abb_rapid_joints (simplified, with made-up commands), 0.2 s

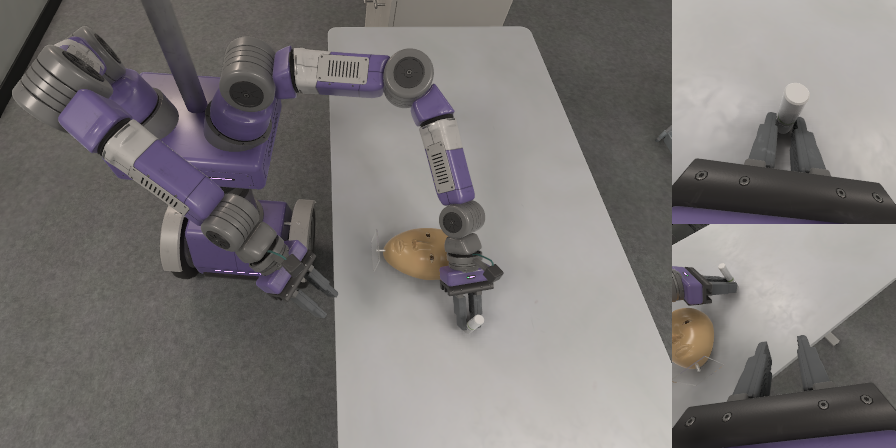R joints -38 67 14 76 143 -9 5, 459 368 153, 30 68 -67, 92 -40 0, 33. L joints -85 -63 -121 78 -44 12 145, 433 673 21, 74 19 -64, 25 -97 0, 20. Torso joints 153. Camera 682 400 845, -49 -3 -87, -8 100 1
T_ROB_R: MoveAbsJ [-37.6,66.8,13.7,76.2,143.2,-9.4,4.9], v10, fine, tool0;
T_ROB_R: g_MoveTo 33.1;
T_ROB_L: MoveAbsJ [-85.4,-62.9,-120.8,77.8,-44.3,12.1,145.5], v10, fine, tool0;
T_ROB_L: g_MoveTo 20.3;
Set_torso [153.3];

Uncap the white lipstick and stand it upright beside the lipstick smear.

T_ROB_L: g_MoveTo 0.2;
